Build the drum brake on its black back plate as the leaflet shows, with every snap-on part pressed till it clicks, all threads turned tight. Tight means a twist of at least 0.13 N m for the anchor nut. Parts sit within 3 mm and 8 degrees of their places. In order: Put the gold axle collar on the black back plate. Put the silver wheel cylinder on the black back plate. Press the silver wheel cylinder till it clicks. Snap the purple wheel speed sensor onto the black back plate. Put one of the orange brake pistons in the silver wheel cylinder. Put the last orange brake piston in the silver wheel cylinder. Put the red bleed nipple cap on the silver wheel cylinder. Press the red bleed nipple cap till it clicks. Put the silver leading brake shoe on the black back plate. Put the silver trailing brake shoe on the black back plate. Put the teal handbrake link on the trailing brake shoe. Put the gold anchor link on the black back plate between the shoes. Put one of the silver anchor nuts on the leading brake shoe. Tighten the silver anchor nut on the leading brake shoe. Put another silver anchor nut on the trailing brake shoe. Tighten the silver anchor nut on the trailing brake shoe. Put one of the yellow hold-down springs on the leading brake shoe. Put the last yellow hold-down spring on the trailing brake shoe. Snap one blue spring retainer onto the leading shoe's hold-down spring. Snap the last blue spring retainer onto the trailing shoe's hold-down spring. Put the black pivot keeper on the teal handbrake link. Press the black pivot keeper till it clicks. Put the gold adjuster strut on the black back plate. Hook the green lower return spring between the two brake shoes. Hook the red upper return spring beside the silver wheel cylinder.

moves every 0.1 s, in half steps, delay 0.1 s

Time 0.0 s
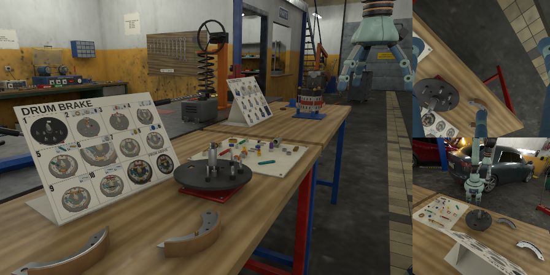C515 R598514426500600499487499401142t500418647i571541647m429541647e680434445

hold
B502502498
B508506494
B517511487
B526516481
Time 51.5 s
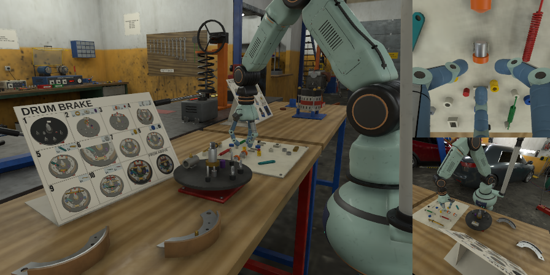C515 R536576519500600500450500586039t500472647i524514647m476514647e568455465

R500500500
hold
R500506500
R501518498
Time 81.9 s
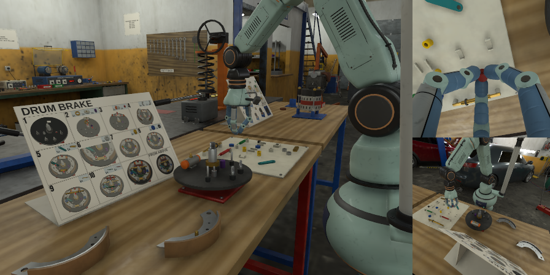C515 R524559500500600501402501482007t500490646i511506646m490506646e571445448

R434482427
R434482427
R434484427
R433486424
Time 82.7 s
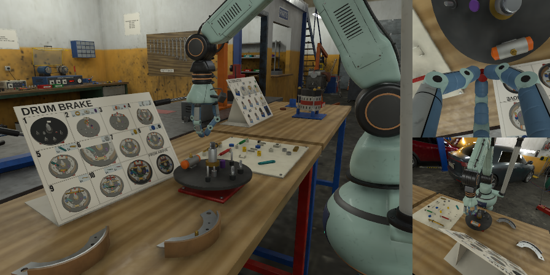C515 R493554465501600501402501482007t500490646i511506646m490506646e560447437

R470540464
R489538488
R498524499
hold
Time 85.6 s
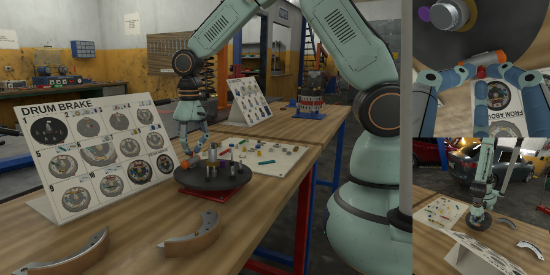C515 R488563458500600500402500482017t500483646i514509646m485509646e554450437

hold
hold
Rt500504500i497498500m504498500
hold
Rt500504500m504498500
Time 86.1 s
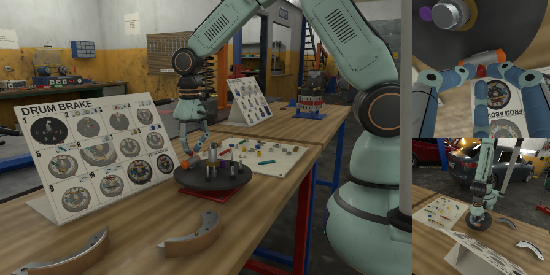C515 R488563458500600500402500482013t500486646i513508646m487507647e555450437

Rt500504500i497498500m504497500
Rt500504500i497498500m504497500
Rt500504500i497498500m504497500
Rt500501500i500501500m501499499
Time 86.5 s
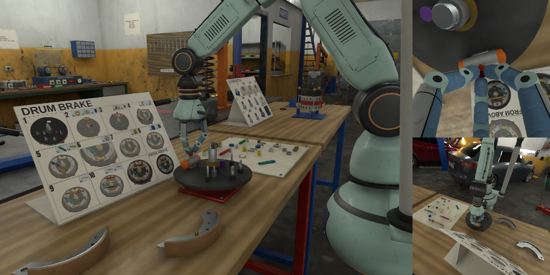C515 R488563458500600500402500482006t500490647i511506647m490505648e555450437

Rt500505497i494496496m508496495
hold
R500508500t500505498i493496497
R500514500t500504498m506496497
R500518500t500505498i493497497m507496497
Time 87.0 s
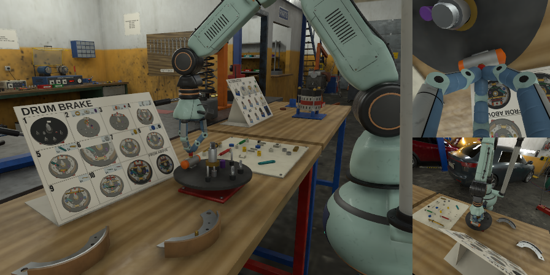C515 R488563458500600500402500482001t500492645i509504645m493504645e555450437

R500524500t500506497i492496496m509495496
R500530500i491495495m510495495
R501532498t500507497i490495495m511494494
R501534498t500508496i489494494m512494493
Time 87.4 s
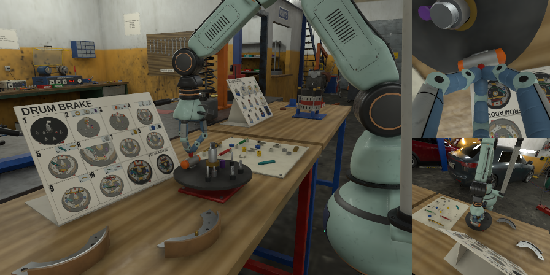C515 R488563458499600500402499482001t500492645i509504645m493503645e554450437

R501532498t500509496i488494494m513493493
R500524500t500510495i487493493m514492492
R501516498i486493492m515492491
R501508498t500510494i485492491m516492490
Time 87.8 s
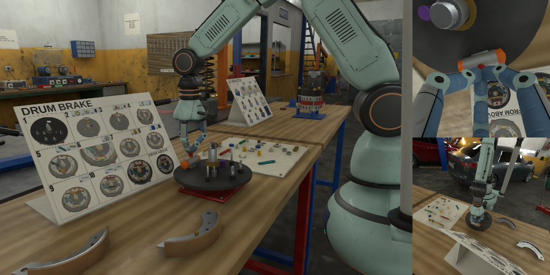C515 R488563458500600500402500482000t500493645i508504644m493503645e554450437

R501502498
R501500498t500506497i489495494m511495494
Rt500497500i499501499m500501499
Rt500490502i506504502m493505502
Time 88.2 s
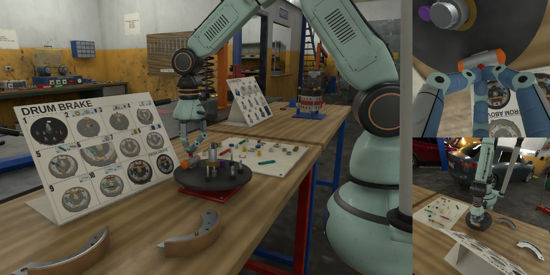C515 R488563458500600500402500482000t500493645i508504645m493503645e555450437

R502500501t500490502i507505502m492505502
Rm492505502
Rm496503501
Rm499501500
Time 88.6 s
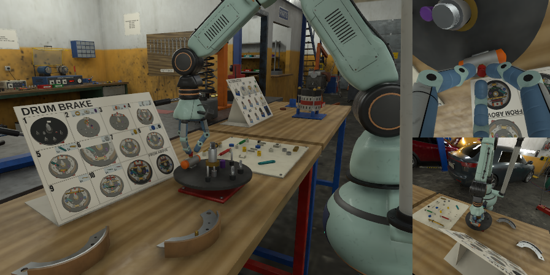C515 R488563458500600500402500482018t500483647i514508647m485509647e555450437

hold
hold
R496480492500496500500
R493462484500490500500t500494500i505503500m495503500
R487460469500480500500
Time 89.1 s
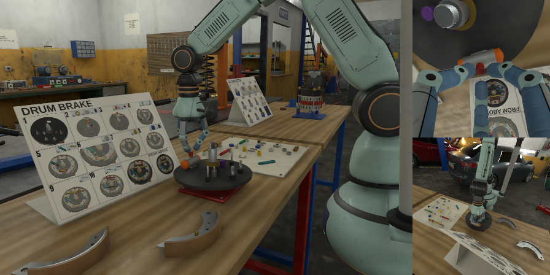C515 R487559456500600500402500479020t500482647i516509647m484509647e556449436

R480468452500468500500
R471478437500458500500m498501500
R466484425500448500500
R460492407500438500500
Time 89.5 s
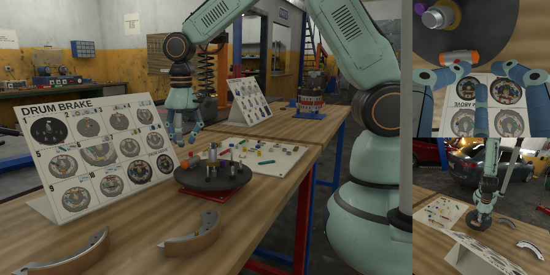C515 R481553443500600500414500450030t500477647i520511647m480512647e556448431

R455500395500430500500
R451504389498424499500
R451508389498424499500
R451512387499424502500
